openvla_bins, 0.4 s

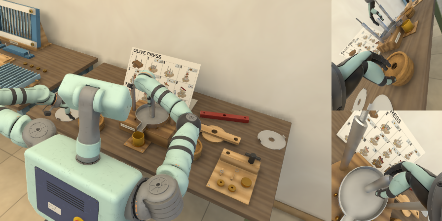R -62 -43 1289, -5 77 63, 46 -54 70, 45, tips 13 10 105, 18 68 106, 3 68 105. L -435 29 1307, 16 72 68, -91 37 -19, 28, tips 13 -19 104, 20 -60 106, 5 -60 105. Base. Camera 1720, 5 -78 -62

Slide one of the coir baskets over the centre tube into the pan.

135 97 92 128 121 122 140 128 129 128 128 128 128 128 128 128 128 128 128 128 128 128 89 128 128 128 128 128 128 128 128 128 128 128 128
